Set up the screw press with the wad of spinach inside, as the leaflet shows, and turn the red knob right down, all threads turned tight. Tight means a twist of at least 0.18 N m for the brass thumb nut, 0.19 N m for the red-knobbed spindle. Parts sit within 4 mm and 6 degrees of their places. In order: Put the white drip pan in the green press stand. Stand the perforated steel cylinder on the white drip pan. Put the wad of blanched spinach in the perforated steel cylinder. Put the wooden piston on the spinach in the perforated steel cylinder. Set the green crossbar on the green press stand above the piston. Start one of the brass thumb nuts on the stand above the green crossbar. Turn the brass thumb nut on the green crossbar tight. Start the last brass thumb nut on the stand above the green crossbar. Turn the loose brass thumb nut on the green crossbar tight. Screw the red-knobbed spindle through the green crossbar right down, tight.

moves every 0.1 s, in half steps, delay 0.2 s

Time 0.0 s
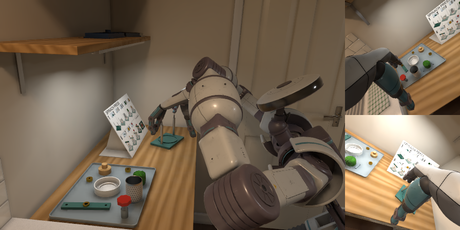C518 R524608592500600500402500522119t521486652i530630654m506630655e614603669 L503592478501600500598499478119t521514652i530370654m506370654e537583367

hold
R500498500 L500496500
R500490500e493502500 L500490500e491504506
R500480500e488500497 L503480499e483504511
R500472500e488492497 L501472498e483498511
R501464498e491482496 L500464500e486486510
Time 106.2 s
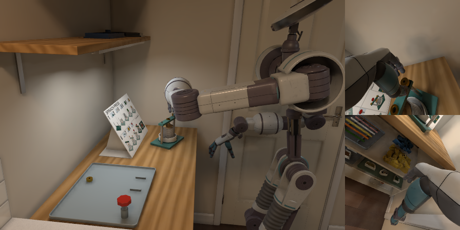C518 R590702653509599505403508524119t521486652i530630654m506630655e723628641 L507631660496599513528514405043t520475653i530412654m505412654e517576513

L496500499
L483500503t501497499e499490504
L470500509e498488511
L468498519t499496499
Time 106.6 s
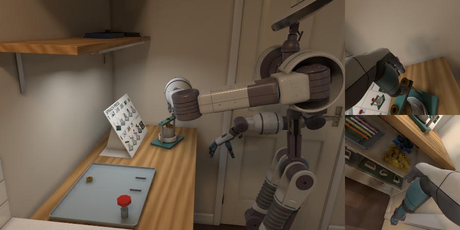C518 R590702653509599505403508524119t521486652i530630654m506630655e723628641 L506631660496599513528514405043t523475654i530412654m505412654e517575513

L476502529t500493499
L487500537
L498500539t502491499
L515500539t503494500
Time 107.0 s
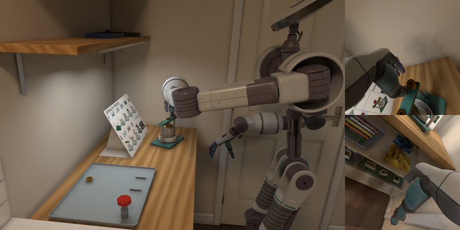C518 R590702653509599505403508524119t521486652i530630654m506630655e723628641 L500631665496599513528514405041t520474653i530412654m505412654e517574519

L529500532
L538500516
L537500496t501503500e500500493
L531500480t499504500e496498478
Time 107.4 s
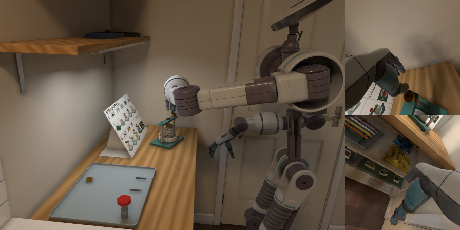C518 R590702653509599505403508524119t521486652i530630654m506630655e723628641 L505631671496599513528514405035t522468653i530412654m505412654e519575524

L520500470
L509504465t498504501
L499500461t497509501
L484500463t496510501
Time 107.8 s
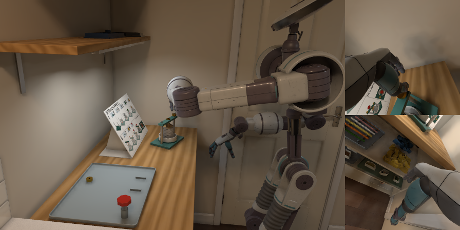C518 R590702653509599505403508524119t521486652i530630654m506630655e723628641 L510631667496599514528514405033t524466652i530412654m505412654e518575519

L472500469t495508501
L462502484t495504501
L462500503t496501500
L469500518t500497500
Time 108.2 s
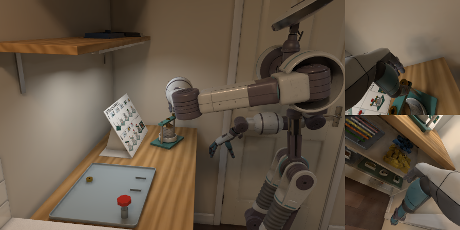C518 R590702653509599505403508524119t521486652i530630654m506630655e723628641 L506631660496599514528514405044t520476654i530412654m505412654e517575513

L477500528t502496499
L489500534e504492537
L499500538t503494499e506492538
L515500539t504494500
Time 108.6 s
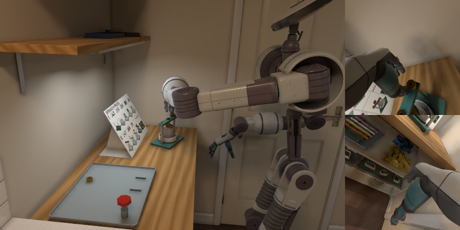C518 R590702653509599505403508524119t521486652i530630654m506630655e723628641 L500631665496599513528513405044t518477653i530412654m505412654e517574519

L528502531t504496500
L538502516
L540500498t505501501
L533500479t501502500
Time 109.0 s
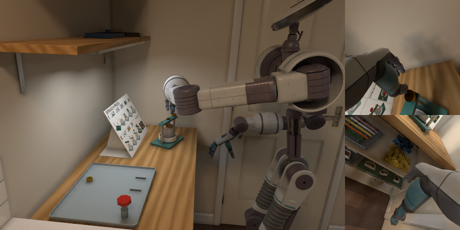C518 R590702653510599505403508524119t521486652i530630654m506630655e723628641 L505631671496599513527513405037t522470653i530412654m505412654e519574524

L521500468
L509500465t498503500
L500500464e492494466
L485502466t495506501
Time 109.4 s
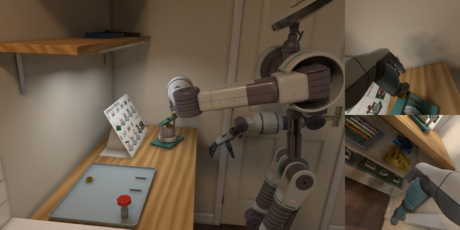C518 R590702653509599505403508524119t521486652i530630654m506630655e723628641 L510631666496599513528514405036t525468652i530412654m505412654e518575519

L474500471t495505501
L472502474494500498500
L482502481488496497500t496500500
L498504492487470494500t500498499e504504519
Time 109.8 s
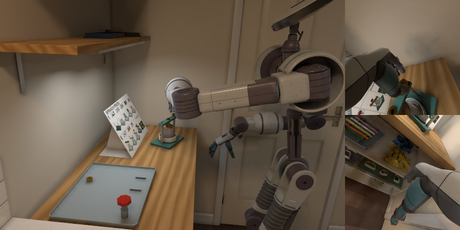C518 R590702653509599505403508524119t521486652i530630654m506630655e723628641 L507631659496599512528513405043t521475654i530412654m505412654e517574513

L513506502487442494500
L516504506492424494500t502498500
L506498506493414496500
L499500504495410497500e519508575
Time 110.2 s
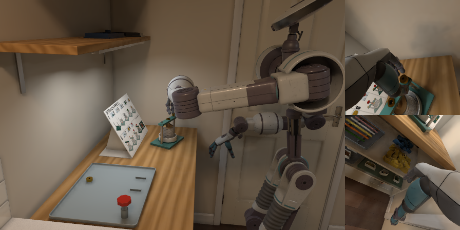C518 R590702653509599505403508524119t521486652i530630654m506630655e723628641 L508632658499600503560503420041t521473653i530412654m505412654e518576519

L498500503496408499500
L499500502497432501500
L502500501499468502500
hold
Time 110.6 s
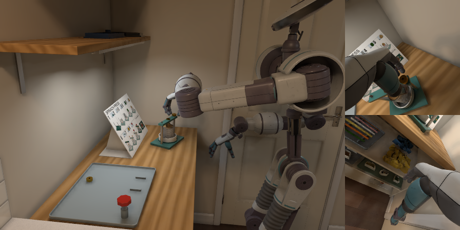C518 R590702653510599505403508524119t521486652i530630654m506630655e723628640 L508632659501600501594499467040t521473653i530412654m505412654e522579533

L498500499499498502500
hold
hold
L502500501
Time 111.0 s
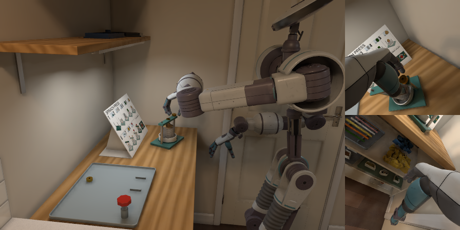C518 R590702653509599505403508524119t521486652i530630654m506630655e723628640 L507632658500600500596500471040t521472653i530412654m505412654e523579535

hold
hold
L500500500
hold
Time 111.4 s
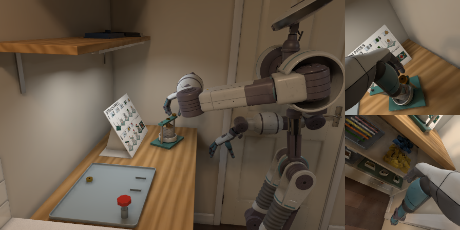C518 R590702653509599505403508524119t521486652i530630654m506630655e723628641 L508632659500600500596500471040t521472653i530412654m505412654e523579535

hold
Lt500498500i500501500m501501500
L499502502500502500500t500494500i500505500m501505500
Lt500491500i500508500m500508500
L500502500500502500500t500489500i500510500m500510500
L500500500500504500500t500498499i500501500m500499500
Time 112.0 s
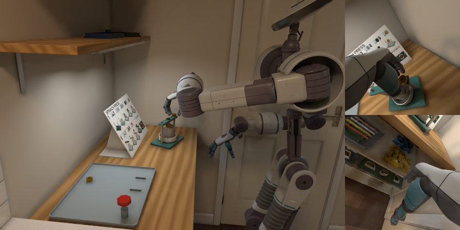C518 R590702653509599505403508524119t521486652i530630654m506630655e723628641 L508632659500600500595500470033t521469653i530415654m506415654e523579535

L500500500500508500500t501491497i500504498m500500499
L498500499500516500500t502480493i499510496m500503498e492490487
L498500499500524500500t503472490i499515494m500508497
L497498498500536500500t502475491i500515495
